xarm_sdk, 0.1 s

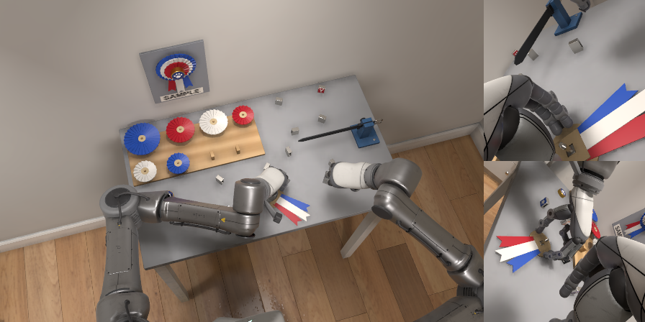R 575 -221 111, 33 1 -95, 7 100 4, 16, tips 15 28 134, 16 74 136, 7 47 80, -11 44 71. L 558 -49 20, 0 1 -100, -87 49 0, 46, tips 13 -19 134, 26 -81 135, 7 -81 136, -11 -44 71. Base. Camera 55 -11 1328, 42 5 -91, 9 -100 -1
right.set_servo_cartesian([574.9, -221.3, 111.1, 177.6, 18.9, 175.0])
right.set_gripper_position(134)
right.move_thumb(14.8, 27.6, 134.0)
right.move_index(16.2, 73.5, 135.8)
right.move_middle(7.0, 46.8, 79.7)
right.move_ring(-11.1, 43.7, 70.9)
left.set_servo_cartesian([558.2, -49.2, 20.5, 180.0, 0.5, -119.7])
left.set_gripper_position(375)
left.move_thumb(13.5, -19.3, 133.9)
left.move_index(25.7, -81.2, 135.5)
left.move_middle(6.7, -81.4, 135.6)
left.move_ring(-10.8, -43.8, 70.8)
base.move(0.0, 0.0, 0.0)

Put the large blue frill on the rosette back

right.move_thumb(14.4, 27.9, 133.9)
right.move_index(16.0, 73.2, 135.7)
right.move_middle(7.0, 47.0, 79.4)
right.move_ring(-11.1, 43.7, 71.0)
left.set_servo_cartesian([558.1, -49.2, 23.5, 180.0, 0.5, -119.7])
left.set_gripper_position(380)
left.move_thumb(13.8, -19.1, 133.9)
left.move_index(25.7, -82.2, 135.5)
left.move_middle(6.7, -82.4, 135.6)
left.move_ring(-10.8, -43.8, 71.0)
base.move(-0.1, 0.1, 0.0)
